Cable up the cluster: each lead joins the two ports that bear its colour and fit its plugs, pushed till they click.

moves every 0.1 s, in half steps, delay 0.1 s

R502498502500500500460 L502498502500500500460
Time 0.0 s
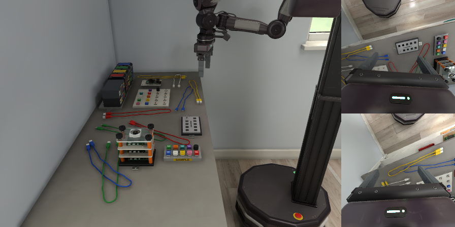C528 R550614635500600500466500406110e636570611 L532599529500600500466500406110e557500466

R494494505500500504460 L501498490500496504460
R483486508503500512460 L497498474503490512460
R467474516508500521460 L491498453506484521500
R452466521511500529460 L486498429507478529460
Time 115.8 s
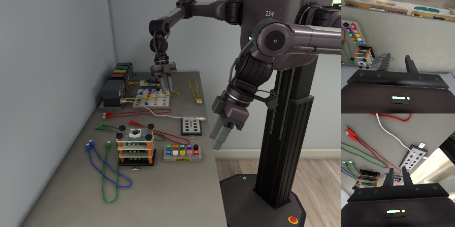C528 R493623531519591464588501547022e516541619 L523601395462593499500499400040e623539392

R578506496502428500500
R580514495502428500500
R580532495500428500500
R580548493500432498500e459508434
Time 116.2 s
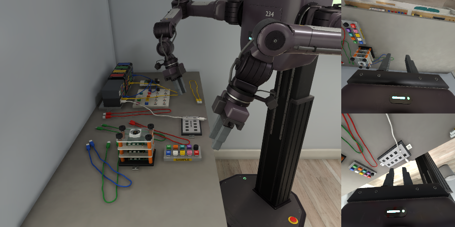C528 R512626529536592482544500590022e508542608 L523601395462593499500499400040e623539392

R568566495500446500500e461516434
R550578497500462500500
R526568501500480500500
R510546503
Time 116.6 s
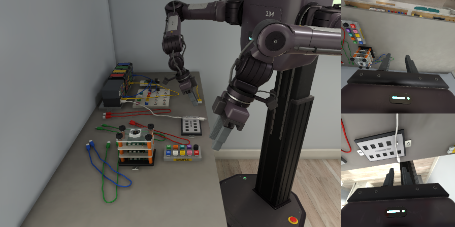C528 R524639528541591496510500600022e502545598 L523601395462593499500499400040e623539392

R502522504
R500506502
hold
hold
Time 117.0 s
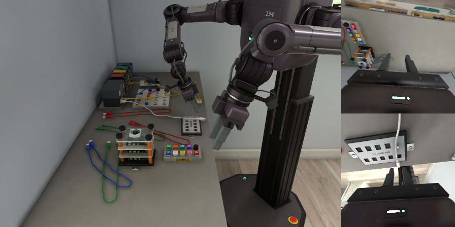C528 R525646528541591497507500600022e501548596 L523601395462593499500499400040e623539392

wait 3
R500498502
hold
hold
R500500502
hold
R506506501500498502500
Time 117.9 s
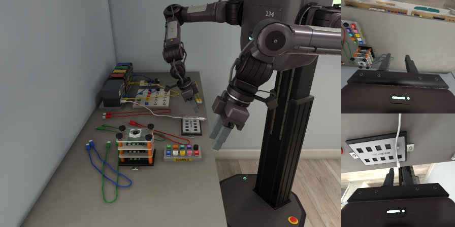C528 R525646528540591497507500600022e501548596 L523601395462593499500499400040e623539392

R514520500499496506500
R518530500499496508500
R520536500501496508500
R520538500501498506500
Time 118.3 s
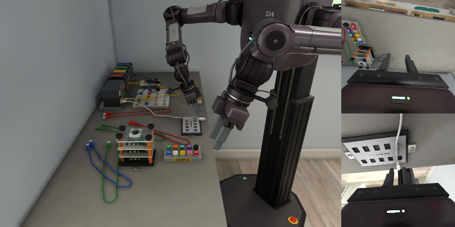C528 R528651528537593498505500600022e501550595 L523601395462593499500499400040e623539392

R516534500
R510522501498500502500
hold
R502500502
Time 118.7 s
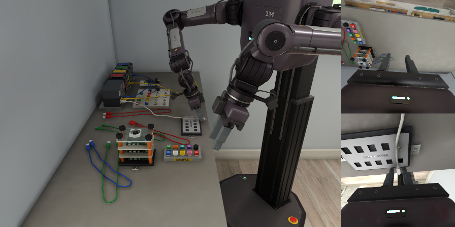C528 R531657527534594498504500600022e501553592 L523601395462593499500499400040e623539392

hold
R500498502500500500477
hold
hold
R502500502
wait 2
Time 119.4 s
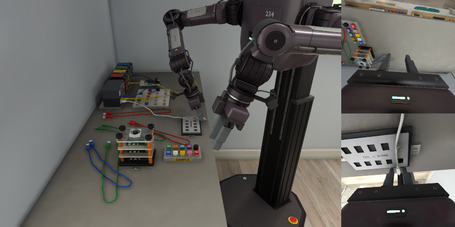C528 R531657528534594498504500600020e501553592 L523601395462593499500499400040e623539392

hold
hold
hold
hold
R496480502
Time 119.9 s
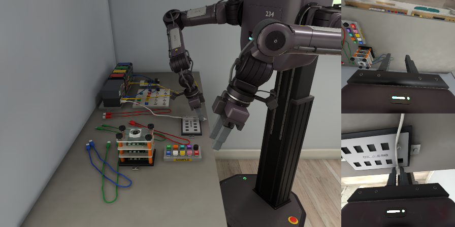C528 R531657528534594498504500600010e501553592 L523601395462593499500499400040e623539392

R486458502500506500500
R464448502500526500500e510470535
R446448506500548498500e520470552
R434454505498562498500e529478561
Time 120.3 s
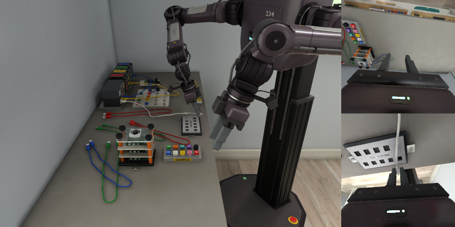C528 R525648528534594493518501598010e502550597 L523601395462593500500499400040e623538392

R430462506496570498500e533484561
R430466506496572498500
R430466506496572498500
R430466506496572500500
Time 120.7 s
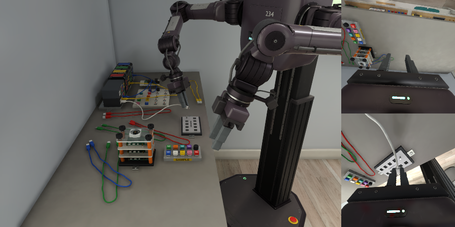C528 R507639529525593472571502571010e512545613 L523601395462593499500499400040e623539392

R430466506498572500500
R433468509498572500500
R433472513496572502500
R438478521498572502500
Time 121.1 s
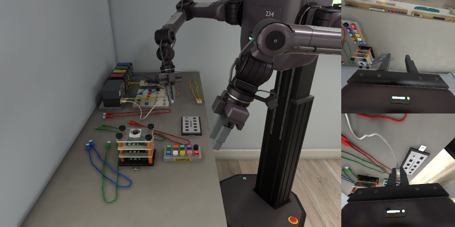C528 R493633530508592463596503529009e517544620 L523601395462593499500499400040e623539392

R441482527498572502500
R443490534500572502500
R446496544500572502500
R451502554500572500500
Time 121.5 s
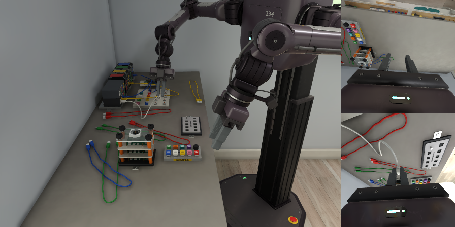C528 R480630537486592464596505474009e523543625 L523601395462593499500499400040e623539392

R454506559500574500500
R455512565502574500500
R455514569502572500500
R449514570500572498500
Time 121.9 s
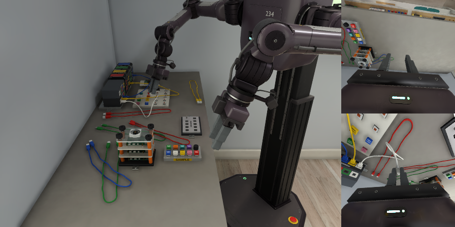C528 R469632551469592477568505427009e526543628 L523601395462593499500499400040e623539392

R437514571498572498500
R423510565496568500500e470498479
R412506558496564502500
R406508546496552502500
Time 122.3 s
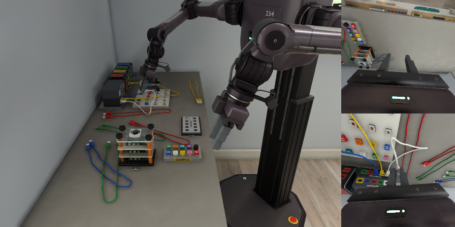C528 R453635565462592494520503402009e524543626 L523601395462593499500499400040e623538392

R415518533496536500500
R435518517496520502500
R460516506
R484508502
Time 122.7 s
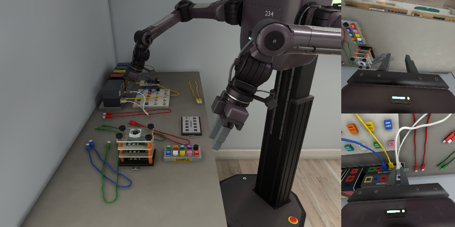C528 R436639572461592501496500400009e516545618 L523601395462593499500499400040e623538392

hold
R504498500
hold
hold
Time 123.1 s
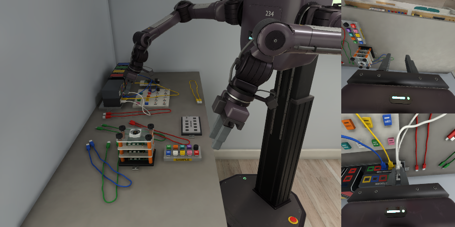C528 R435640572460592501497500400009e515546617 L523601395462593499500499400040e623538392

hold
hold
R504498500
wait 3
R500498500
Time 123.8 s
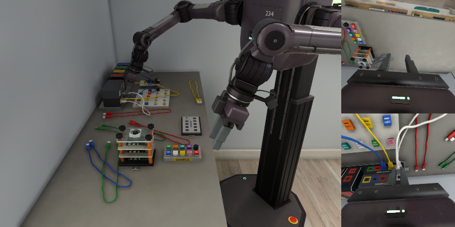C528 R435640572460592501497500400009e515546617 L523601395462593499500499400040e623538392

R496500498
R492500499502502498500
R492498501
R490496499500500500500
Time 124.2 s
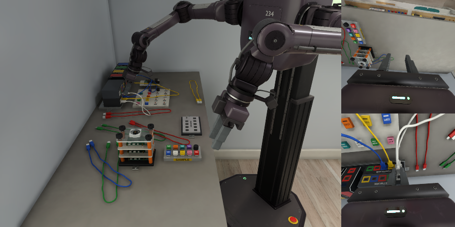C528 R434640572461592502496501400009e514546616 L523601395462593499500499400040e623538392

R492498501
R492498501
R492498501
R492498501
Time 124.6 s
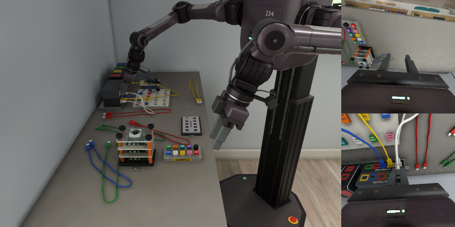C528 R431640572461592502496500400009e512546614 L523601395462593499500499400040e623538392

R490498501
R486498502
R482500502
R478500502
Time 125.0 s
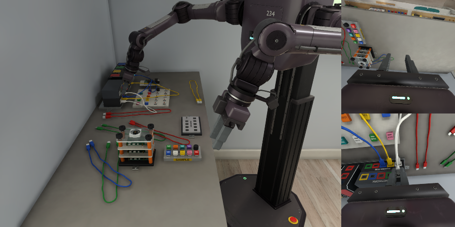C528 R431639572462593502497501400009e512546613 L524601395462593499500499400040e623538392

R482500502
R482500502
R480500502
R474502503
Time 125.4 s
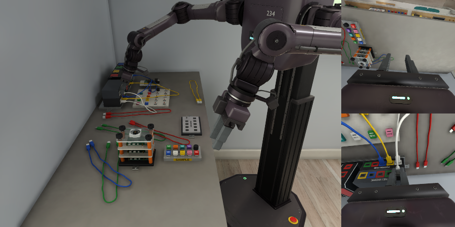C528 R429639572462593502497501400009e510547612 L524601395462593499500499400040e623538392

R470502503
R466502504
R494502501498500504500
hold
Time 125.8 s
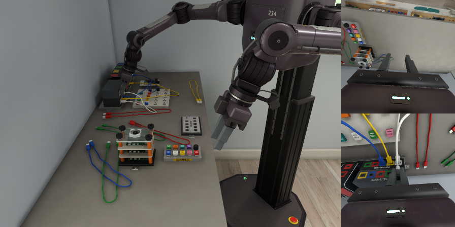C528 R429639572464593502497501400009e509547610 L524601395462592500500500400040e622538392

R496502500
hold
hold
hold
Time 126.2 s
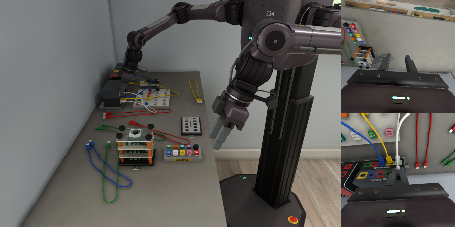C528 R429639572462593502497501400009e511547612 L523601395462593499500499400040e623538392

R498500500500502504500
R502500500
hold
hold
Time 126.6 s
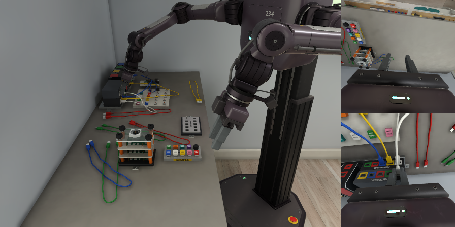C528 R429639572461592503496501400009e511547613 L523601395462593499500499400040e623538392

hold
hold
R504500500498500500510
R504500500498500500505
hold
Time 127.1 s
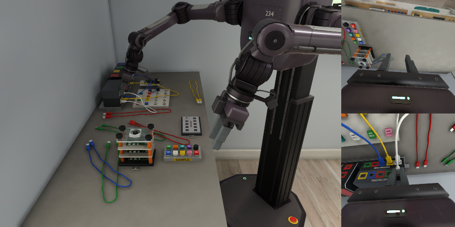C528 R429640572460592502496500400009e512547613 L523601395462593499500499400040e623538392

hold
hold
hold
R502494500
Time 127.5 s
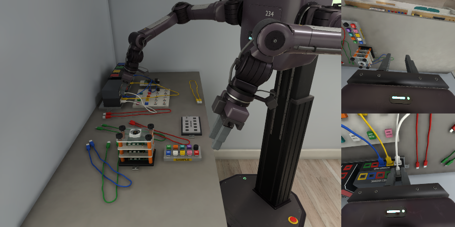C528 R429640571461592502496500400014e512547613 L523601395462593499500499400040e623538392

R510478499
R520460498500496500500
R534450482502478498500
R546448463502458496503
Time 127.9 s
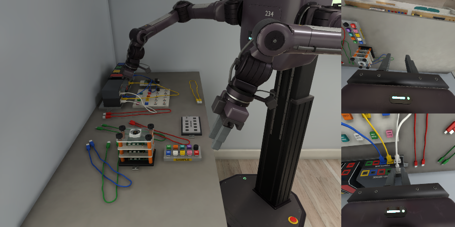C528 R433633570461592499503501400014e514545617 L523601395462593499500499400040e623538392

R550462446501442494500
R553482436501434492500
R554492426501430492500
R558494421503428494500
